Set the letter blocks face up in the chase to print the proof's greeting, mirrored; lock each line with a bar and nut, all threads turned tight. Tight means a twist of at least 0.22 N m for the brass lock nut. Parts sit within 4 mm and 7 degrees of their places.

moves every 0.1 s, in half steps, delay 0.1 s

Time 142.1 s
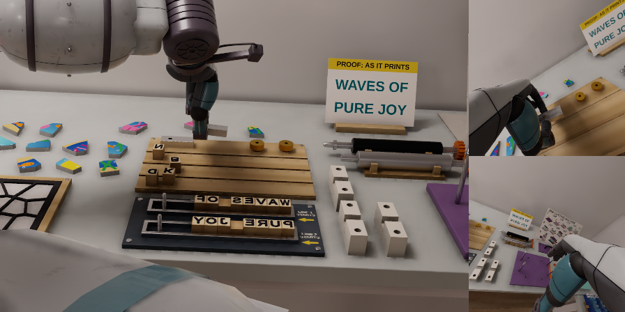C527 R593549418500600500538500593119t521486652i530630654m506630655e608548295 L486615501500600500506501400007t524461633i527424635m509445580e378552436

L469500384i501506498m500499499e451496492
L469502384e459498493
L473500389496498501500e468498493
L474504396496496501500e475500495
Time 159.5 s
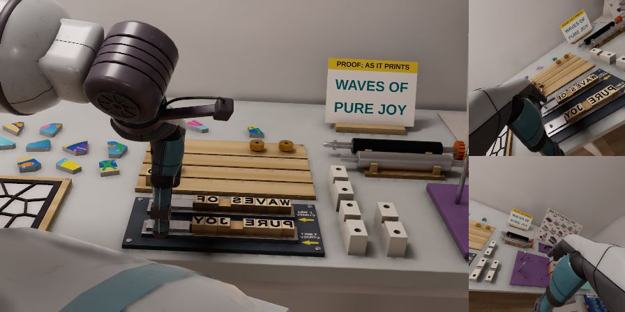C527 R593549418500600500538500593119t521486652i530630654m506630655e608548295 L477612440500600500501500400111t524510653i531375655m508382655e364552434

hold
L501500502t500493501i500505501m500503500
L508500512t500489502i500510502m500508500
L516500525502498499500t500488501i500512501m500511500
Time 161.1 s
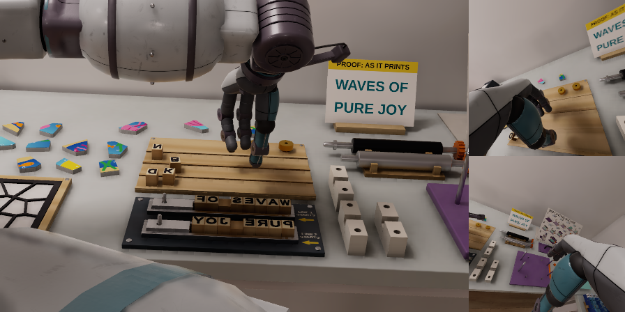C527 R593549418500600500538500593119t521486652i530630654m506630655e608548295 L507611483500600498543499410041t521474653i534413655m509411655e409553436

L563500586504474499500t500498499i500503499e630502465
L556504578504478499500t500499500i500501500e625504456
L546508563504486499500t500499500
L535512549i500499500
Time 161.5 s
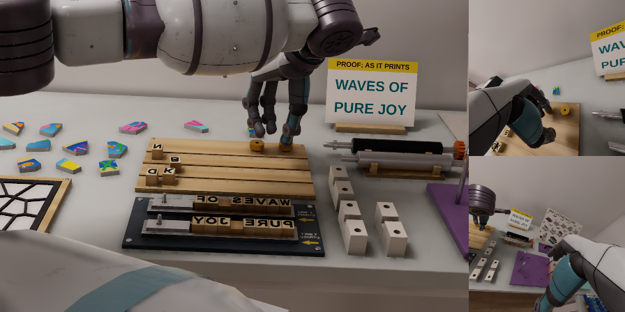C527 R593549418500600500538500593119t521486652i530630654m506630655e608548295 L521612503500600498562499421033t522469653i534416654m509415655e435553429

L523512533
L513510521
L506504510
L502502506
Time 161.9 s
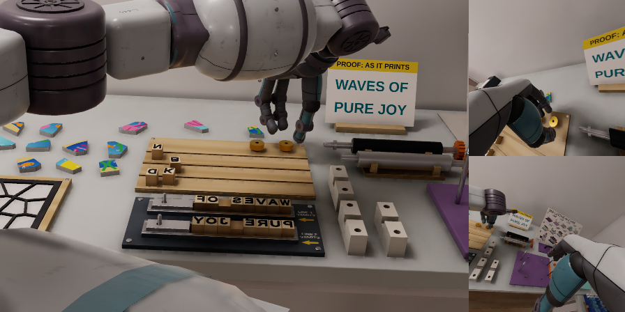C527 R593549418500600500538500593119t521486652i530630654m506630655e608548295 L526614511500600499564499423033t522469653i534415654m509415655e450555422

hold
hold
hold
hold
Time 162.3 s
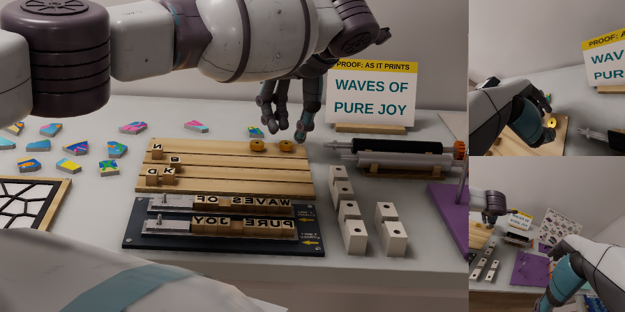C527 R593549418500600500538500593119t521486652i530630654m506630655e608548295 L526614512500600500564500423033t522469653i534415654m509415655e450555422

hold
L498510504
L497518508
L497526505
L498526504
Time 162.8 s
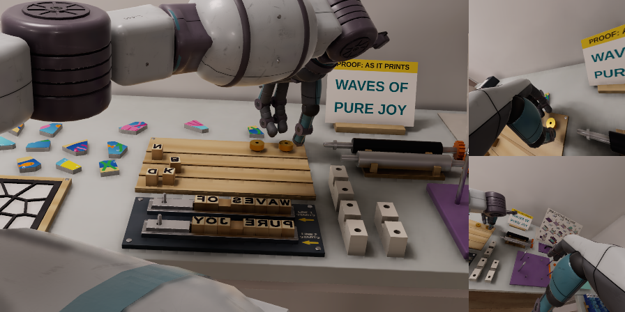C527 R593549418500600500538500593119t521486652i530630654m506630655e608548295 L526616513500600500564500423033t522469653i534415654m509415655e451556422

L500524500
L500518500498498501500t500498500i500501500m500502500
L502510499t500495500i500504500m500505500
L500506500500500500500t500495500m500505500
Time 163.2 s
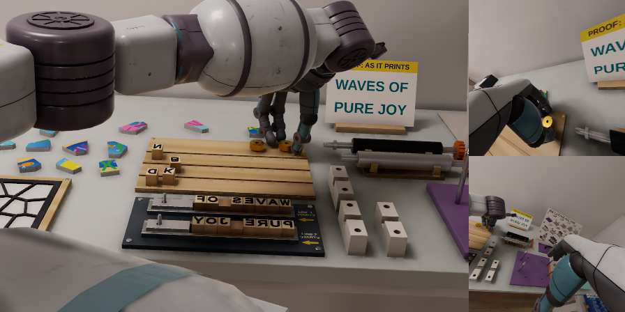C527 R593549418500600500538500593119t521486652i530630654m506630655e608548295 L526621513500600500564500423031t522468653i534416654m509416655e452559421

L498502501t500496500i500504500m500505500
Lt500496500i500504500m500505500
Lt500496500i500504500m500505500
Lt499500500i500504500m500502500
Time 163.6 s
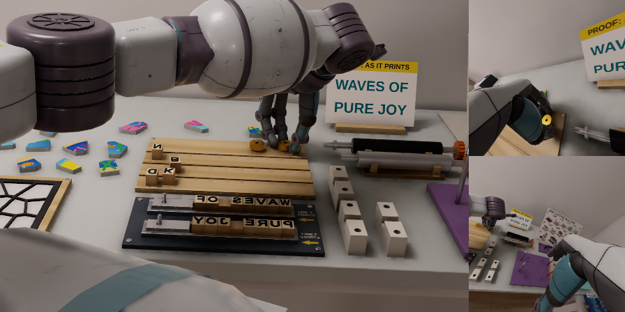C527 R593549418500600500538500593119t521486652i530630654m506630655e608548295 L526621513500600500564500423021t522463654i534421654m509422655e452559421

Li500505500m500500499
Lt500496499i500501500m500502499
Lt501490497i499501499m500504498
Lm500505499
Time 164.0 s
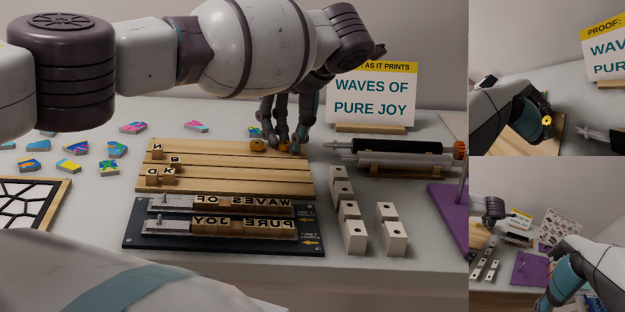C527 R593549418500600500538500593119t521486652i530630654m506630655e608548295 L526621513500600500564500423019t521463653i534423655m509423654e452559421

Lt501492498i499502499
Li500503499
Li500504499
L500498500
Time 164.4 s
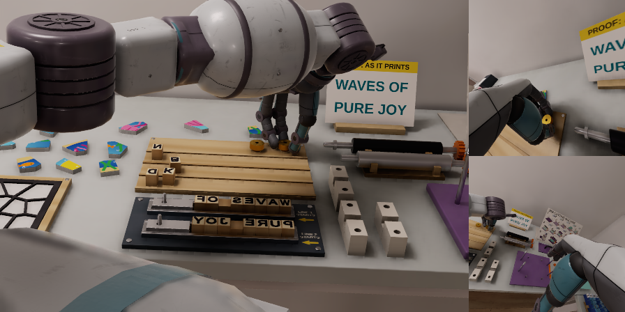C527 R593549418500600500538500593119t521486652i530630654m506630655e608548295 L526621513500600500564500423018t522461653i533422654m509423655e452559421

L500488500t500492498
L499472498m500505498
L492452491
L482442479500498500500e448464526
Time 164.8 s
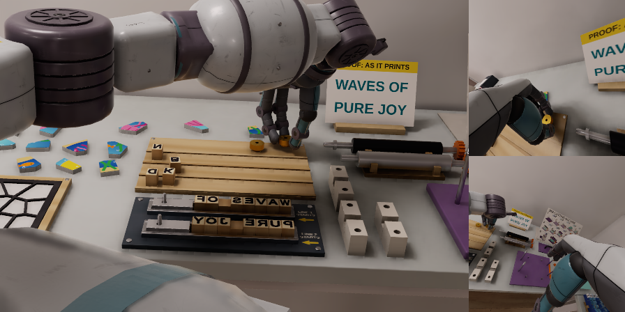C527 R594549418500600500538500593119t521486652i530630654m506630655e608548295 L525617513500600500564500423018t522462653i534423654m509423655e451558421

L461454457500494500500t500491498e417470542
L444474438500492500500t500490498i499504499m500506498e394482549
L432494424497490500500e385496544
L427498418497488500500e394500536
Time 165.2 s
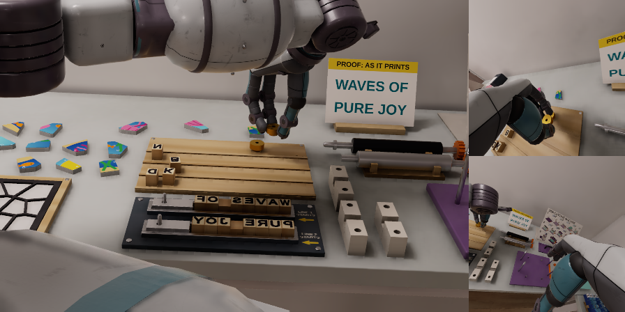C527 R593549418500600500538500593119t521486652i530630654m506630655e608548295 L517610503500600502567501426018t522461653i534423654m509424655e436553429

L426498416497486500500e406484528
L427500415496486501500e413456519
L426500416496486501500e423428511
L427500415496486501500e432416503
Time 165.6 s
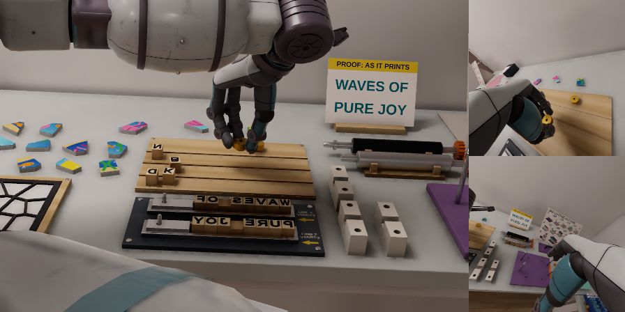C527 R593549418500600500538500593119t521486652i530630654m506630655e608548295 L503610486501600501573500432018t522461653i534423654m509424655e415549435

L426500416497486503500e439412497
Re500500503 L426500416497486503500e450406490
L431502422496488501500e453408485
L437502427496490501500e461428486
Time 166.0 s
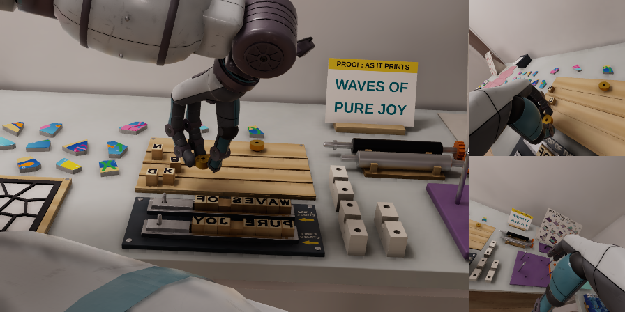C527 R593549418500600500538500593119t521486652i530630654m506630655e608548295 L488610469501600502579501439017t522461653i534423654m509424655e402532435

L446508441496492501500e465466493
L457512453e467492499
L471512469e477502501
L483510480e490502501
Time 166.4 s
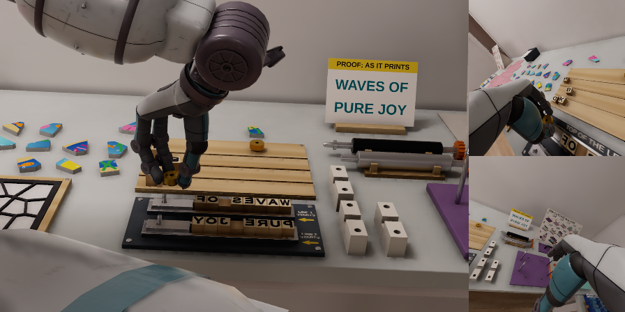C527 R593549418500600500538500593119t521486652i530630654m506630655e608548295 L479611458501600501582500442017t522461653i534423654m509424655e393522433

L492504491
hold
L500502497498500501500
hold
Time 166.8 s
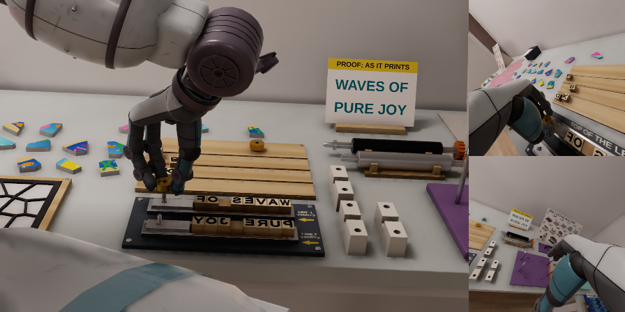C527 R593549418500600500538500593119t521486652i530630654m506630655e608548295 L476612455501600500582500443017t522461653i534423654m509424655e391523433

hold
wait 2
L497500500
L496504501
L496506501
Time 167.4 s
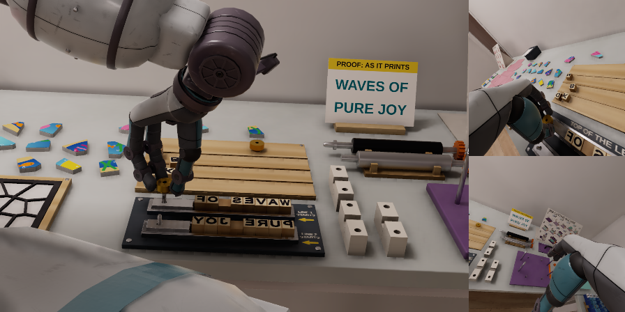C527 R593549418500600500538500593119t521486652i530630654m506630655e608548295 L476612455500600500582500443017t522461653i534423654m509424655e392523433

L498510501501500502500
L500510500
L500512500
L500500500
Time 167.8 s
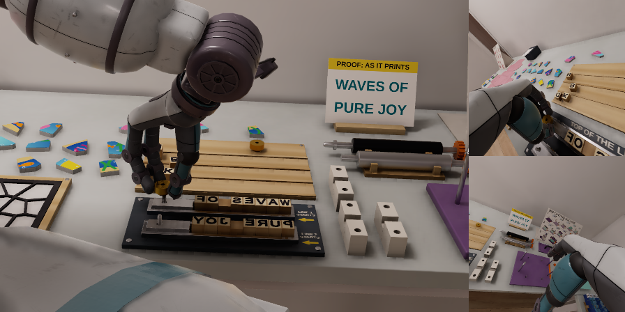C527 R593549418500600500538500593119t521486652i530630654m506630655e608548295 L476614456499600500582501443017t522461653i534423654m509424655e392523433

hold
hold
hold
L500498500
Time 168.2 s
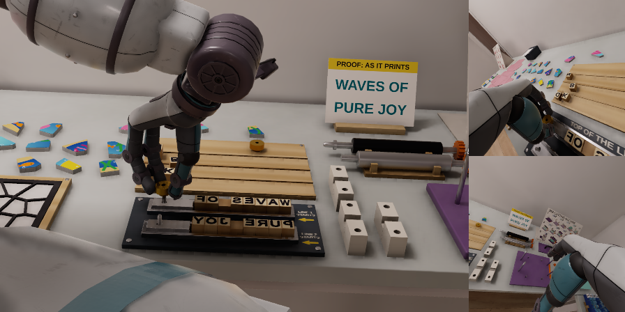C527 R593549418500600500538500593119t521486652i530630654m506630655e608548295 L476614456499600500582501443017t523461653i534423654m509424655e392524433

hold
hold
L502496499499500498500t499490498
hold
L502502499
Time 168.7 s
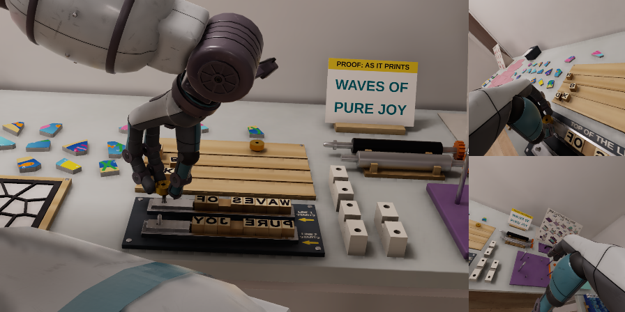C527 R593549418500600500538500593119t521486652i530630654m506630655e608548295 L476613455500600500582500443017t523461653i534423654m509424655e392524433

L502510499
L500514500
L500512500
L500510500
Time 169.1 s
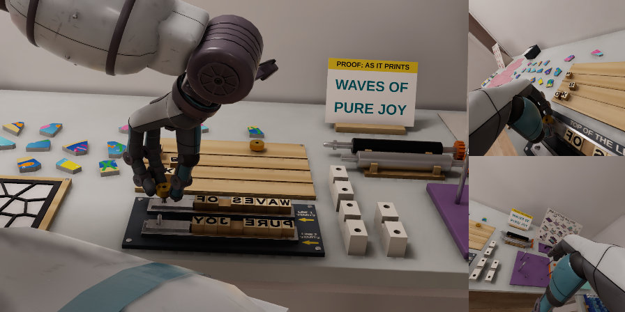C527 R593549418500600500538500593119t521486652i530630654m506630655e608548295 L476615455500600500582500443017t522461654i534423654m509424655e392524433

L500510500
L500510500
L500510500
L500500500
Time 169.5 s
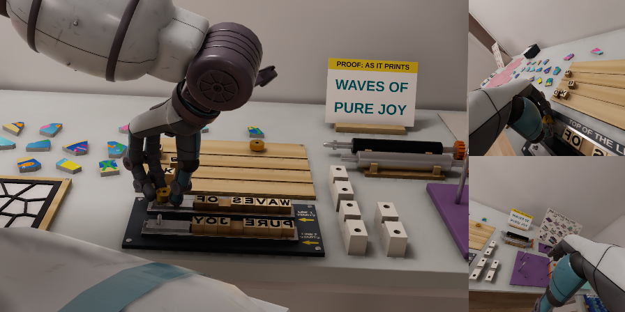C527 R593549418500600500538500593119t521486652i530630654m506630655e608548295 L476616455500600500582500443017t522461654i534423654m509424655e392526434

hold
hold
hold
hold
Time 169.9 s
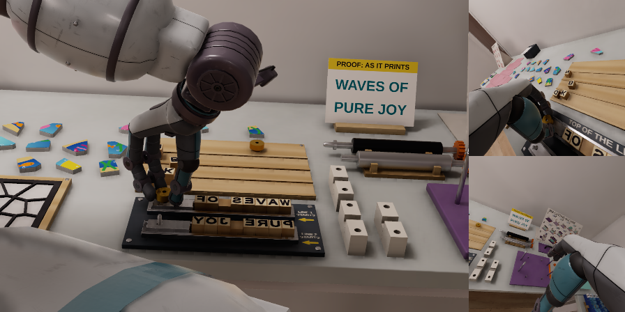C527 R593549418500600500538500593119t521486652i530630654m506630655e608548295 L476616455500600500582500443017t522461654i534423654m509424655e392526434

hold
L498500501502516499500t499488496i499505498m499506497
L498500501502538499500t500484495i499507498m499508497
L498500501500562500500t500483495i499507498e451484495
L497500503500580500500m500507497
